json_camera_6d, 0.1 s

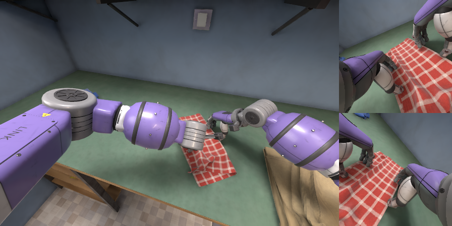R 200 85 595, -6 75 66, -41 -62 67, 55, tips 15 11 124, 21 82 125, 4 82 125, -13 83 122. L 75 126 572, 10 72 69, 19 67 -72, 56, tips 15 -11 124, 21 -82 125, 4 -83 125, -13 -82 121. Base. Head 8 42. Camera 495, 0 -74 -67
{"right": {"position": [0.200, 0.085, 0.595], "rotation": [-0.912, 0.229, -0.341, -0.407, -0.622, 0.669], "gripper": 0.055, "thumb": [0.015, 0.011, 0.124], "index": [0.021, 0.082, 0.125], "middle": [0.004, 0.082, 0.125], "ring": [-0.013, 0.083, 0.122]}, "left": {"position": [0.075, 0.126, 0.572], "rotation": [0.976, -0.205, 0.072, 0.193, 0.668, -0.718], "gripper": 0.056, "thumb": [0.015, -0.011, 0.124], "index": [0.021, -0.082, 0.125], "middle": [0.004, -0.083, 0.125], "ring": [-0.013, -0.082, 0.121]}, "base": [0.000, 0.000, 0.000], "head": [0.138, 0.731]}

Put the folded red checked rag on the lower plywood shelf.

{"right": {"position": [0.200, 0.085, 0.595], "rotation": [-0.912, 0.229, -0.341, -0.407, -0.622, 0.669], "gripper": 0.056, "thumb": [0.015, 0.012, 0.124], "index": [0.021, 0.082, 0.125], "middle": [0.004, 0.082, 0.125], "ring": [-0.013, 0.083, 0.122]}, "left": {"position": [0.071, 0.119, 0.565], "rotation": [0.976, -0.206, 0.072, 0.194, 0.669, -0.717], "gripper": 0.056, "thumb": [0.015, -0.011, 0.124], "index": [0.021, -0.082, 0.125], "middle": [0.003, -0.083, 0.125], "ring": [-0.013, -0.082, 0.121]}, "base": [0.000, 0.000, 0.000], "head": [0.138, 0.731]}
